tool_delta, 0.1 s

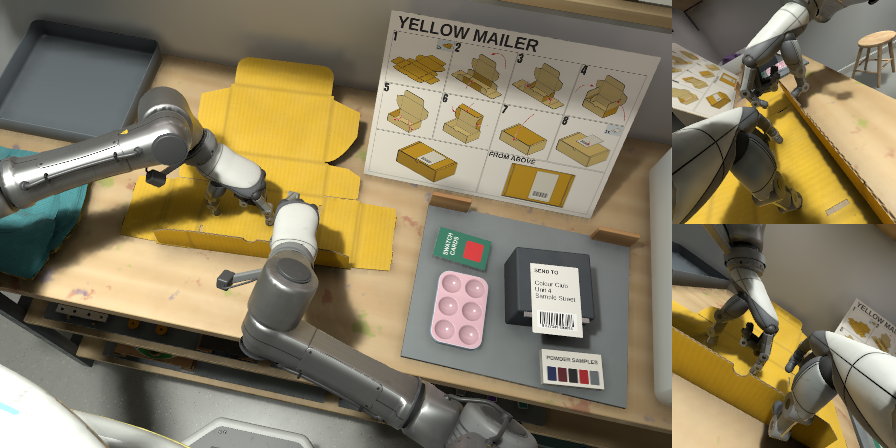R -59 916 427, -2 96 28, 14 -27 95, 30, tips 14 17 122, 17 81 123, 7 47 80, -11 44 71. L -148 951 478, -3 99 -16, -99 -1 16, 54, tips 11 -3 134, 15 -99 136, 7 -47 80, -11 -44 71. Base. Camera 969, 2 90 44, 100 -2 0

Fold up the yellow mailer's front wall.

R498525516510499500485t501507500i500501500m500500499r500500500 L500501513499501500499t500499500i500498500m500500500r500500500 B500500500
